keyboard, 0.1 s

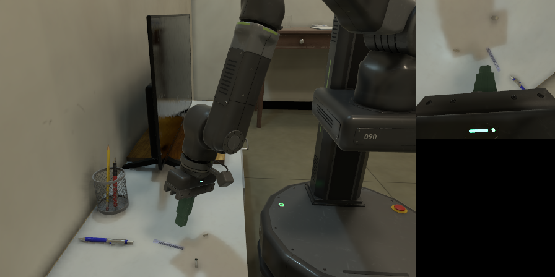R -62 427 549, -25 96 -13, -65 -26 -71, 0. Camera 481, 0 39 92, 100 1 0

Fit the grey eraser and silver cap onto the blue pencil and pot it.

> d3 r5 i2 q4 l2
